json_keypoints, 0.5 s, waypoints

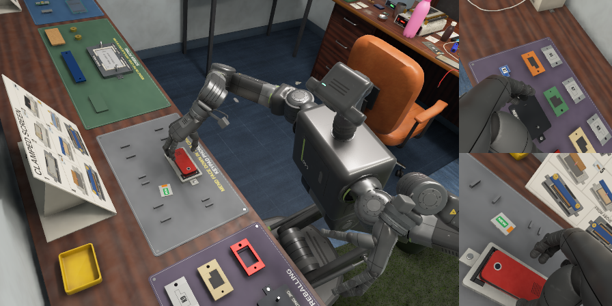R 488 -210 927, 0 0 -100, 98 20 0, 59, tips 15 10 124, 24 84 126, 6 84 125, -10 40 66, -21 39 60. L 306 323 1106, 68 -38 -63, -11 -90 42, 96, tips 15 12 123, 21 -106 124, 4 -106 125, -13 -107 122, -28 -104 102. Base. Camera 686 521 1746, -31 -61 -73, -94 33 11
{"right": {"points": [487.8, -210.4, 1047.2, 449.5, -218.3, 927.0, 527.0, -202.1, 927.3], "thumb": [15.0, 9.9, 124.4], "index": [23.8, 83.8, 125.6], "middle": [6.0, 84.2, 125.4], "ring": [-9.7, 40.2, 66.5], "little": [-20.9, 39.4, 60.0]}, "left": {"points": [225.1, 369.3, 1181.0, 299.9, 271.4, 1130.1, 313.0, 375.6, 1081.0], "thumb": [15.0, 12.0, 123.1], "index": [21.1, -105.7, 124.2], "middle": [4.0, -106.2, 125.3], "ring": [-12.6, -106.9, 121.5], "little": [-28.2, -104.4, 102.2]}, "base": [0.0, 0.0, 0.000]}

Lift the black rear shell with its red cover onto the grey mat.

{"right": {"points": [488.1, -205.1, 1008.3, 449.0, -213.8, 888.3, 526.7, -196.8, 888.2], "thumb": [15.1, 9.6, 124.4], "index": [23.7, 84.0, 125.6], "middle": [6.0, 84.4, 125.4], "ring": [-9.8, 40.3, 66.2], "little": [-20.6, 39.4, 60.1]}, "left": {"points": [225.1, 369.1, 1180.9, 299.9, 271.2, 1130.1, 313.0, 375.5, 1081.0]}, "base": [0.1, -0.1, 0.000]}
